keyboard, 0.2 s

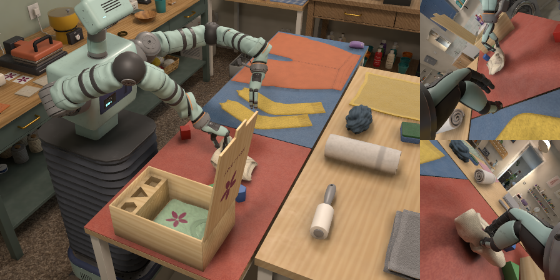R 21 926 1242, 14 99 -5, 94 -15 -32, 2, tips 12 25 105, 18 39 105, 4 40 106. L 140 882 1462, -1 100 -9, 14 9 99, 31, tips 13 -18 104, 18 -61 105, 3 -61 105. Base. Camera 1004, -2 58 81, 100 3 0

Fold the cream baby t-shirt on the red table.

R> a11 f5 w7 x2
